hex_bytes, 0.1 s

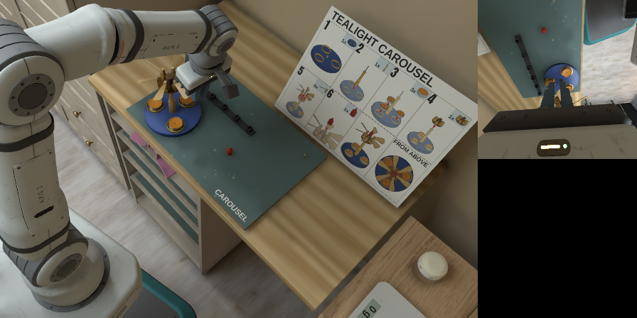R -42 753 630, -14 98 17, -77 0 -64, 11. Camera 938, 6 85 52, 100 -7 0

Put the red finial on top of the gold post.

8BB7E485B7C0858668E6C
